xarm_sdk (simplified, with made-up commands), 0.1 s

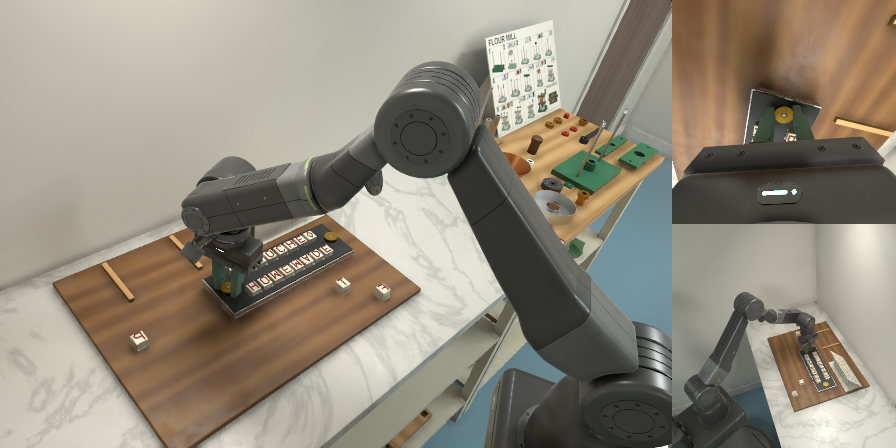R 676 -70 867, 0 0 -100, 99 -11 0, 25. Base. Camera 353 530 1588, 18 -76 -63, -93 -34 14
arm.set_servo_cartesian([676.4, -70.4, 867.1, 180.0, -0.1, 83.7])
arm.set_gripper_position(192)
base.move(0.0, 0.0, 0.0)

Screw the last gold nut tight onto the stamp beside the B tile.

arm.set_servo_cartesian([676.0, -70.3, 867.3, 180.1, -0.2, 82.1])
arm.set_gripper_position(268)
base.move(-0.2, 0.2, 0.0)
